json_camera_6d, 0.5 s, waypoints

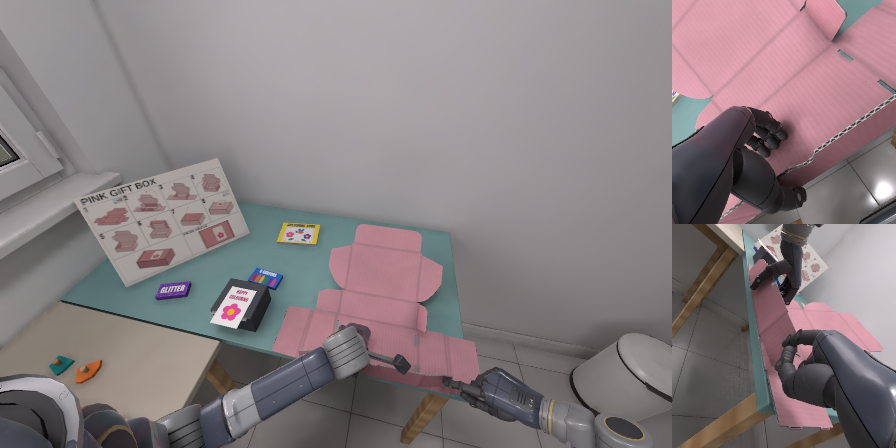R 308 390 600, -25 48 84, -77 -62 13, 0, tips 33 78 95, 29 110 121, 5 40 64, -10 38 58, -22 38 54. L 56 338 669, -3 83 56, -26 53 -81, 59, tips 15 -10 125, 21 -86 124, 4 -82 125, -12 -77 122, -28 -79 109. Base. Camera 1447, 0 -75 -66
{"right": {"position": [0.308, 0.390, 0.600], "rotation": [-0.587, 0.618, -0.523, -0.771, -0.624, 0.128], "gripper": 0.000, "thumb": [0.033, 0.078, 0.095], "index": [0.029, 0.110, 0.121], "middle": [0.005, 0.040, 0.064], "ring": [-0.010, 0.038, 0.058], "little": [-0.022, 0.038, 0.054]}, "left": {"position": [0.056, 0.338, 0.669], "rotation": [0.965, 0.168, -0.203, -0.262, 0.530, -0.806], "gripper": 0.059, "thumb": [0.015, -0.010, 0.125], "index": [0.021, -0.086, 0.124], "middle": [0.004, -0.082, 0.125], "ring": [-0.012, -0.077, 0.122], "little": [-0.028, -0.079, 0.109]}, "base": [0.000, 0.000, 0.000]}

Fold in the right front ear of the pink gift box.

{"right": {"position": [0.259, 0.349, 0.622], "rotation": [-0.659, 0.388, -0.644, -0.727, -0.549, 0.413], "gripper": 0.000, "thumb": [0.033, 0.078, 0.095], "index": [0.028, 0.110, 0.121], "middle": [0.005, 0.040, 0.064], "ring": [-0.010, 0.038, 0.058], "little": [-0.021, 0.038, 0.054]}, "left": {"position": [0.053, 0.351, 0.672], "rotation": [0.965, 0.176, -0.196, -0.258, 0.491, -0.832], "gripper": 0.055, "thumb": [0.015, -0.011, 0.125], "index": [0.021, -0.081, 0.125], "middle": [0.004, -0.082, 0.126], "ring": [-0.012, -0.077, 0.122], "little": [-0.027, -0.079, 0.109]}, "base": [0.000, 0.000, 0.000]}
